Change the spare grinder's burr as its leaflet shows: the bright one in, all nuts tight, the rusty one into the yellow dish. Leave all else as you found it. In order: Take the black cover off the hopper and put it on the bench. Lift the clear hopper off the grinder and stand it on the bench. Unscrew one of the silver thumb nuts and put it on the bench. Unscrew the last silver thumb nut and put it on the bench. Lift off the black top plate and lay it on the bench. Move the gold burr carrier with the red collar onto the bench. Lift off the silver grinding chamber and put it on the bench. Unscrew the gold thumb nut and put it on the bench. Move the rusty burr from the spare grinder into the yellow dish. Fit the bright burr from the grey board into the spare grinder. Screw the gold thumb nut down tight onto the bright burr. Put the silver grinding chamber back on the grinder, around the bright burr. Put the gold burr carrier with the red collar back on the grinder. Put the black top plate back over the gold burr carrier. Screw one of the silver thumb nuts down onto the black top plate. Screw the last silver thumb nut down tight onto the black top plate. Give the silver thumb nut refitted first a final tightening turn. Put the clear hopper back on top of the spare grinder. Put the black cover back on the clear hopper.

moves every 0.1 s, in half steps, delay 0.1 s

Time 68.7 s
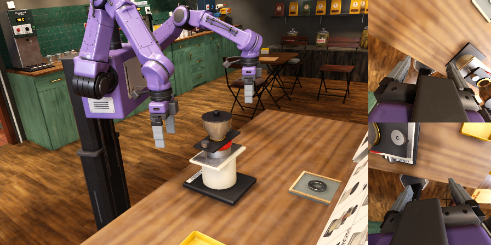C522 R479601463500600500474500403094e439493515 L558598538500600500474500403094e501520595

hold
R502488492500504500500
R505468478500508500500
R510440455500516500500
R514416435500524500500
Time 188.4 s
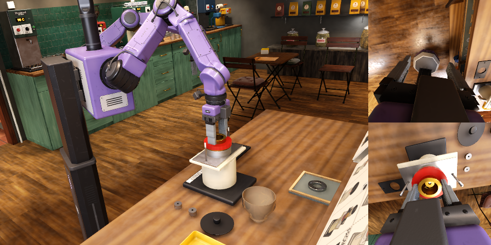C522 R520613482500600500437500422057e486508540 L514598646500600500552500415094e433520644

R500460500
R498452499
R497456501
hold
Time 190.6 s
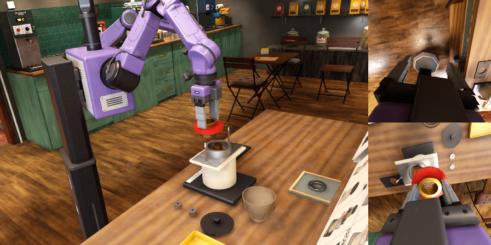C522 R511594470500600500438501422057e478501537 L514598646500600500552500415094e433520644

R419540401
R425566411
R434590423
R440604430e533530389
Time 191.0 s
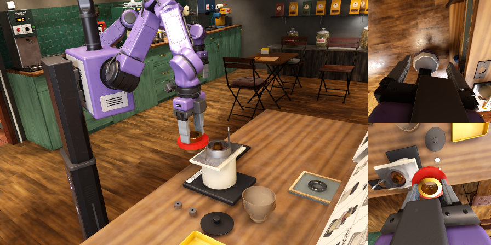C522 R498599454500600501437501422057e480500523 L514598646500600500552500415094e433520644

R444612435
R445614437
R445614437
R444614439e510560381
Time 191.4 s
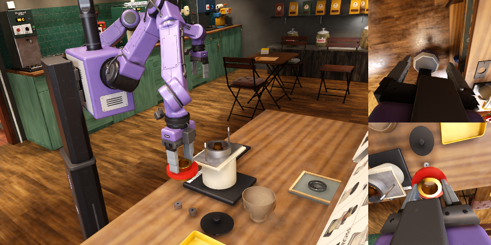C522 R489617442500600501438501422057e485505504 L514598646500600500552500415094e433520644

R447612441e515574393
R451608443e513580401
R461598457e512576421
R474584473e515570442
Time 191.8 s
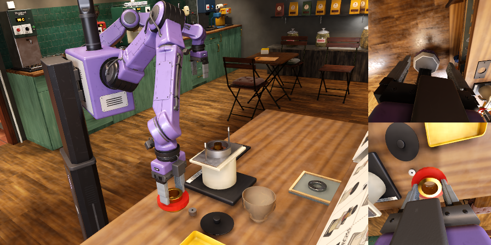C522 R481635433500600501438501422057e487516486 L514598646500600500552500415094e433520644

R486564488e512554464
R493544496
R497524501
hold
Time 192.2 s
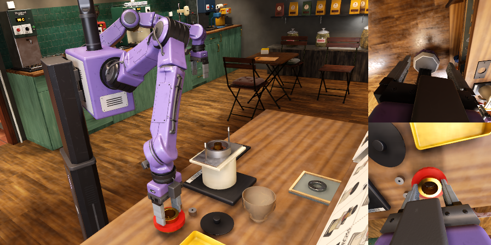C522 R478648429500600501438501422057e489525478 L514598646500600500552500415094e433520644

hold
hold
hold
R497498501500500500514
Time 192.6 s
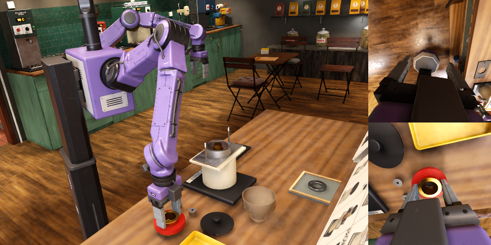C522 R478650429500600500437500422057e489527477 L514598646500600500552500415094e433520644

hold
hold
hold
R500502500
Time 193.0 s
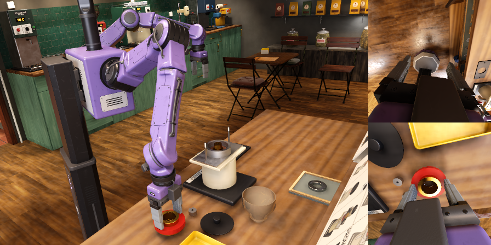C522 R478649429500600500437500422071e489527477 L514598646500600500552500415094e433520644

hold
hold
hold
R500484500
R502464501500500500503
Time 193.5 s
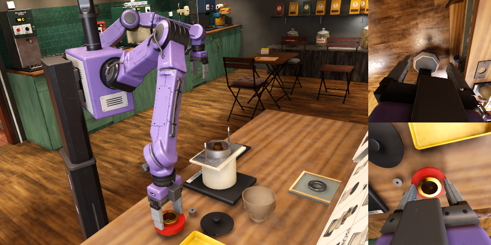C522 R478649429500600500437500422071e489527477 L514598646500600500552500415094e433520644

R510434512
R519412524500500500504
R532398542
R543394556500500500504
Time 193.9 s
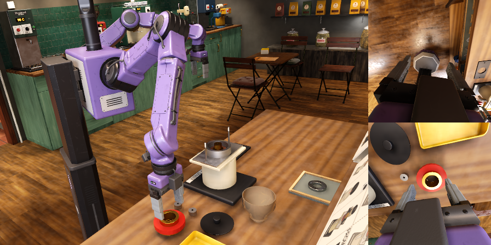C522 R480639431500600500437500422077e489521482 L514598646500600500552500415094e433520644

R552394565e506440618
R554396569500500500503
R555396572
R557398573502500501503
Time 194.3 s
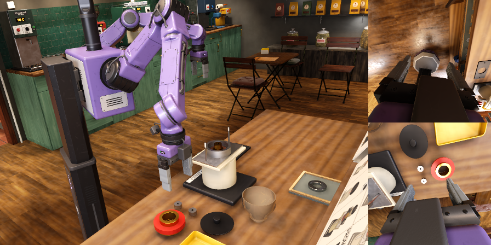C522 R487622441500600499437500422084e490511500 L514598646500600500552500415094e433520644

R560404579
R566418584e480478616
R572442594e481488610
R580464601502500501505e484498600
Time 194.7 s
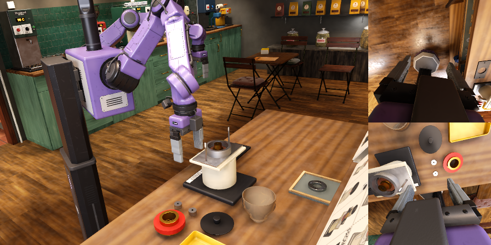C522 R497607453500600499437500422087e487505519 L514598646500600500552500415094e433520644

R583482604e485504589
R584494607e487508581
R579498600e486510570
R570500591e488510557
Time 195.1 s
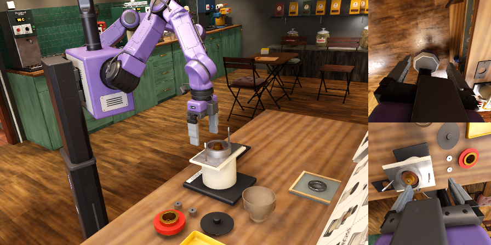C522 R510604470499600499437499422092e484505535 L514598646500600500552500415094e433520644

R556500570e489508542
R541500551e492506528
R523502530e496504516
R510500515
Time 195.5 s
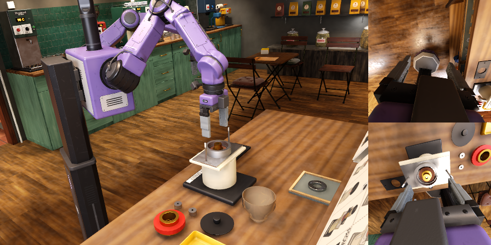C522 R519604481499600500437499422092e483507543 L514598646500600500552500415094e433520644

R504500505501498498500
hold
hold
hold
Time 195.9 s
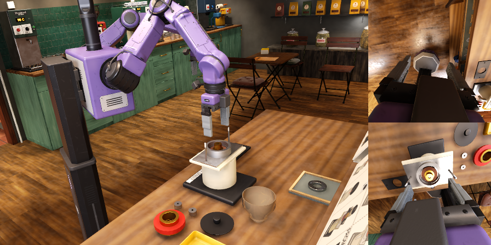C522 R520604482500600500438500422092e483507544 L514598646500600500552500415094e433520644

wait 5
R500500500
hold
hold
R500522500
R500544500
R500566500
R501574498
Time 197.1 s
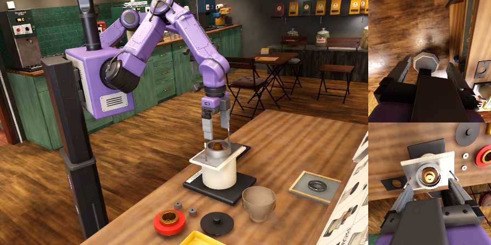C522 R520608482500600500438500422092e484508543 L514598646500600500552500415094e433520644

R501572498e537526481
R500562500
R498548499
R499538502
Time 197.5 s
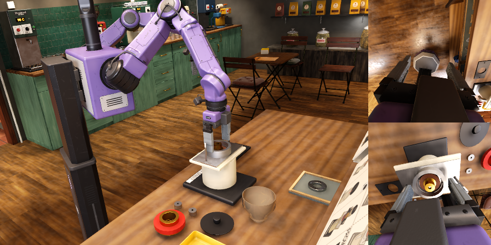C522 R520619481500600500438500422092e490512540 L514598646500600500552500415094e433520644

R498524499
hold
R500504500
hold
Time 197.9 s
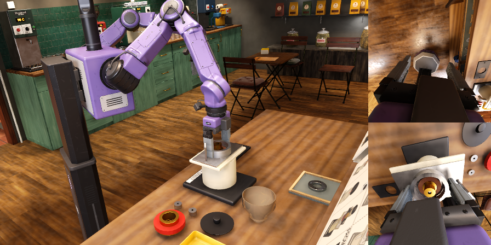C522 R520623481500600500438500422092e492513538 L514598646500600500552500415094e433520644

hold
R500500500500502500460
R500500500500502500460
R500500500500500500460
R500500500500500500490
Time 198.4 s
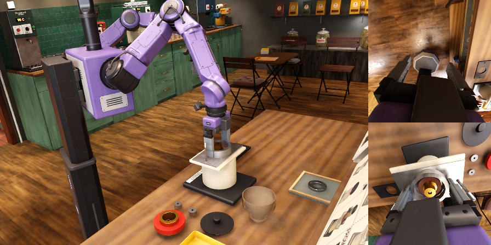C522 R520623481500600500438500422087e492513538 L514598646500600500552500415094e433520644

R500490500500500500490
R500472500500500500490
R500450500
R498434499e470480523
R497426501
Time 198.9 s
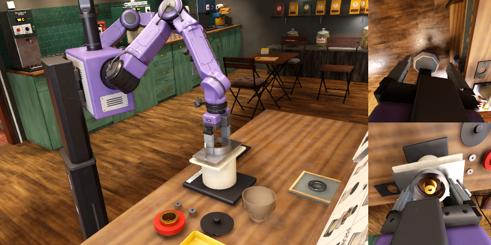C522 R520619481500600500438500422087e490512539 L514598646500600500552500415094e433520644

R499422502
R500428500
R502440501
R498456499
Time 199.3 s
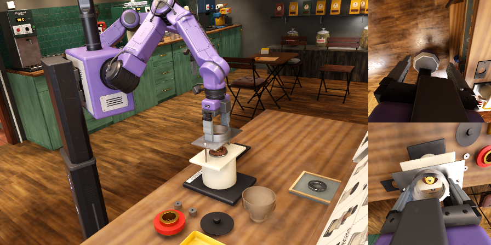C522 R520607482500600500438500422088e485508543 L514598646500600500552500415094e433520644

hold
hold
hold
hold
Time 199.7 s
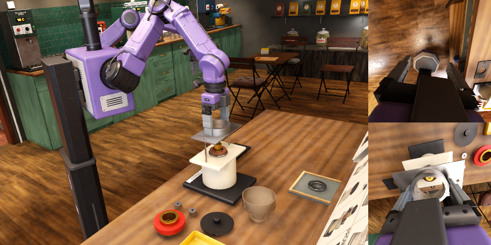C522 R520603481500600500438500422088e482507544 L514598646500600500552500415094e433520644

R519498515
R541498530e508514515
R572498551e513520523
R594498567e518526525
R609498580e520528522
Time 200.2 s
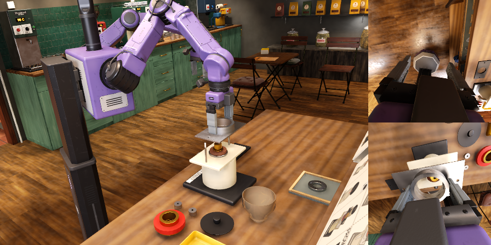C522 R525603485500600500438500422088e483508545 L514598646500600500552500415094e433520644

R617498584e525532517
R617500586e528534512
R616506585e535538507
R604534577e541548503
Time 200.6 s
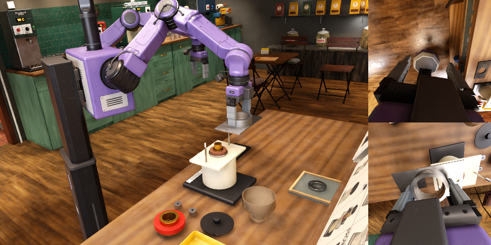C522 R543604498499600500438499422088e487513549 L514598646500600500552500415094e433520644

R588568564e549558501
R565602548e553568498
R546624533e551572497
R530636520e549578496
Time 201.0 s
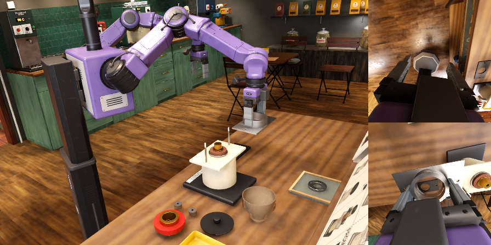C522 R558612509499600500438499422088e494522549 L514598646500600500552500415094e433520644

R519640515e548584494
R515640510e543584491
R513636509e540588489
R510620507
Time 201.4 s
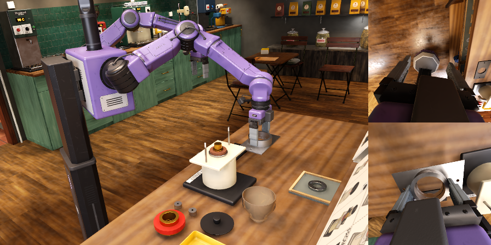C522 R563635512499600500438500422088e502535549 L514598646500600500552500415094e433520644

R507600504
R502572501
R498548499
R498526499
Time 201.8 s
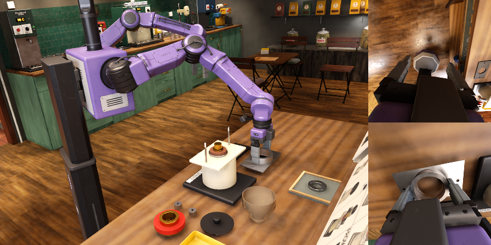C522 R565653513500600500438500422088e507547547 L514598646500600500552500415094e433520644

hold
hold
hold
hold
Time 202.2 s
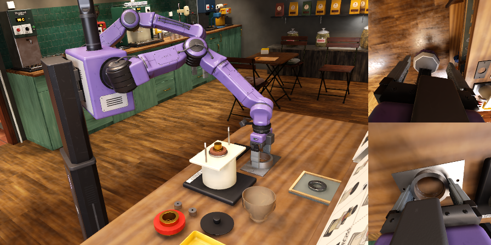C522 R565656513501600500438500422088e507549546 L514598646500600500552500415094e433520644

R498502499501500503510
hold
hold
R500500500500500500500
hold
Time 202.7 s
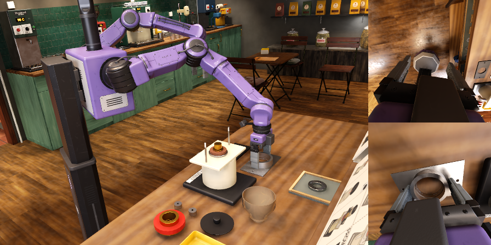C522 R564656513500600500438500422094e507549546 L514598646500600500552500415094e433520644

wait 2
R500474500
R498448499500502500496
R492416494500512500500e481446515
R481398488500522500494
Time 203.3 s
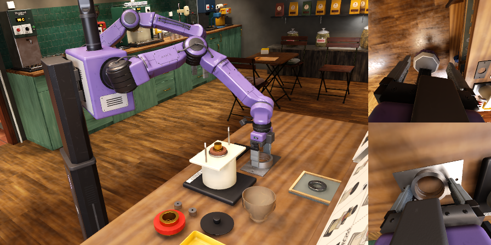C522 R565653513500600500437500422090e507547546 L514598646500600500552500415094e433520644

R472392481500536500500
R465396477500544500493
R460404472500550500500
R458408471501552503494e465440511
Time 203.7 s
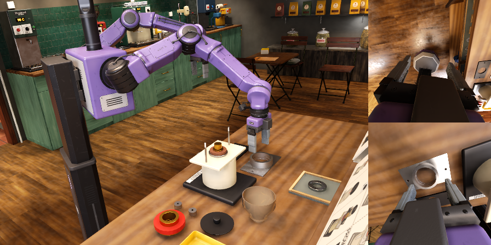C522 R561637511501600500426501433077e502535549 L514598646500600500552500415094e433520644

R458408471501554503500e465446511
R458408471501554503494e463450510
R458408471499552502500
R458408471499552502494
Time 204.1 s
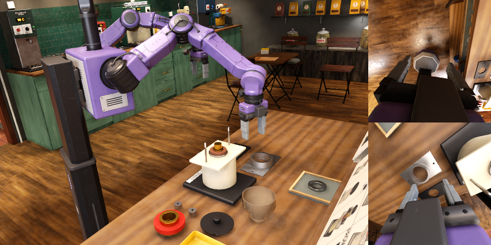C522 R555622506500600500410501457065e496526550 L514598646500600500552500415094e433520644

R458412471500552500500
R459420470500554500496
R459438470500554500500e472472506
R459458470499554502495e481482506
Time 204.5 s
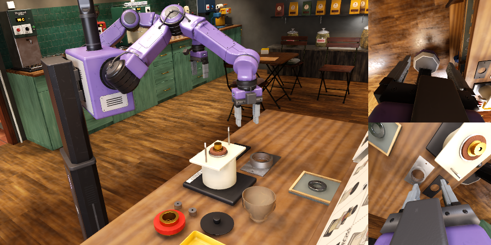C522 R548608502501600500401501485055e490518551 L514598646500600500552500415094e433520644

R460478472501552503500e488490505
R460490472501552503496e492494503
R460496472500552500500e495496502
R460498472500552500496e495496502
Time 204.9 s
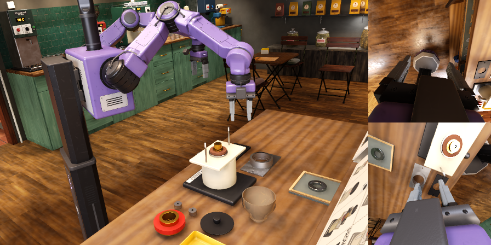C522 R542602497500600500401500515046e487515552 L514598646500600500552500415094e433520644

R460500472500552500500e496498503
R458500471500552500496
R458502471500552500500
R460504472500552500500
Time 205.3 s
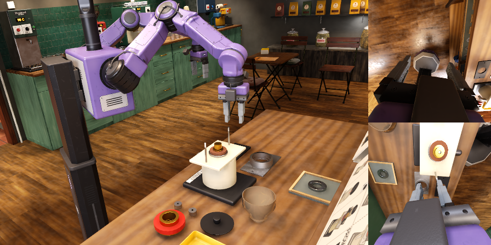C522 R535602492500600500409500543038e486515552 L514598646500600500552500415094e433520644

R460512472499552502500
R460518472499552502500
R458528471499552502500e513512496
R458536471500552500500e519514494
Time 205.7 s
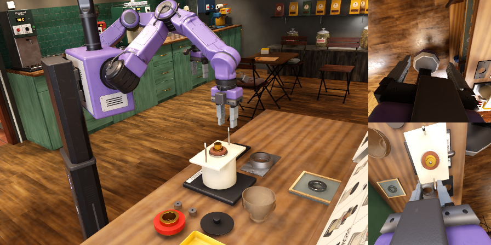C522 R529604488500600500426500567038e486515551 L514598646500600500552500415094e433520644

R460538472500550500500e520516492
R466536475500544500500
R473528479500536500500
R481520485500526500500
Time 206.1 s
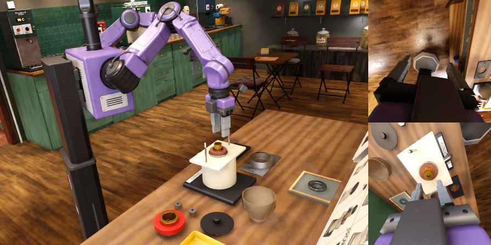C522 R523610483500600500447500585038e489517550 L514598646500600500552500415094e433520644

R489512492
hold
hold
hold
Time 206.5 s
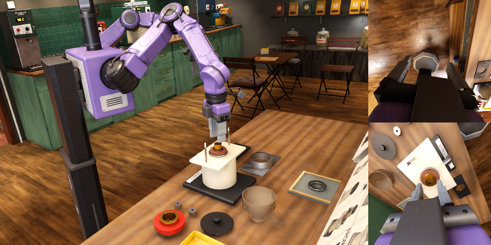C522 R520612481500600500457500590038e491517549 L514598646500600500552500415094e433520644

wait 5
R500508500
R498520499
R498532499
R500538500
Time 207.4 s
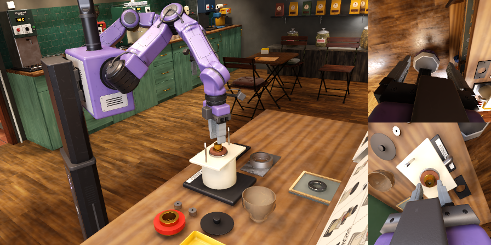C522 R520614481500600500457500590038e491518549 L514598646500600500552500415094e433520644

R500536500
R500528500
R499518502
Re504510505
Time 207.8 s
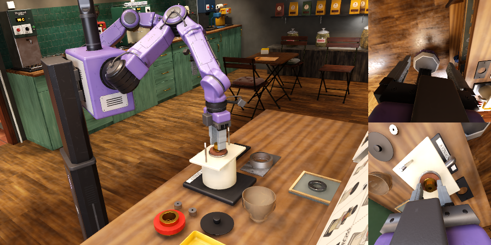C522 R520620481500600500457500590038e493519547 L514598646500600500552500415094e433520644

hold
hold
hold
R498500499
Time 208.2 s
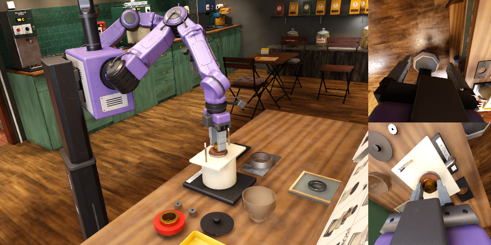C522 R520620482500600500457500590038e494521547 L514598646500600500552500415094e433520644

R498500499500502500462
hold
hold
R500500500
R500500500500476500500
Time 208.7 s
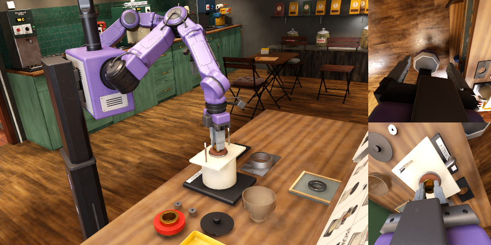C522 R520620481500600500458500591023e494521547 L514598646500600500552500415094e433520644

R500500500500436500500
R500500500500398500500e498492495
R500500500500376500500
R500500500500366500500e498492495
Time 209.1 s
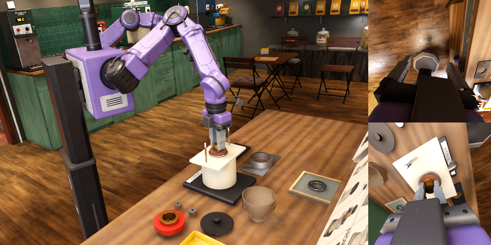C522 R520620481500600500435500576023e494520547 L514598646500600500552500415094e433520644

R500500500500364500500
R500500500500364500500e497490494
R500500500500364500500
R500500500500362500500e496488491
